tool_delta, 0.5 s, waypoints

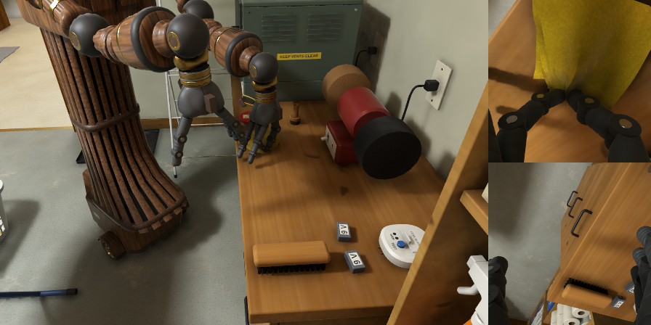R -83 429 646, 8 100 -4, 83 -5 56, 126, tips 0 -76 145, 23 74 146, 0 73 147, -23 75 147. L 63 579 879, 6 100 -1, 71 -4 71, 0, tips 0 6 145, 23 -93 138, 0 -11 148, -23 -96 135. Camera 600, -1 59 81, 100 1 0

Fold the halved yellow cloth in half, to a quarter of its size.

R500500501t500500500i500500500m500500500r500499499 L501502498500500500500t500491496i500505503m500517493r500513508
